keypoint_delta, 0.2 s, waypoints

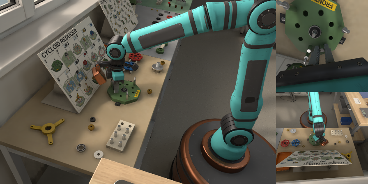R -41 693 829, 0 100 0, 29 0 -96, 16. Camera 1465, 6 64 76, 100 -10 0

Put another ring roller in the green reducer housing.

R500500500498500507502500494
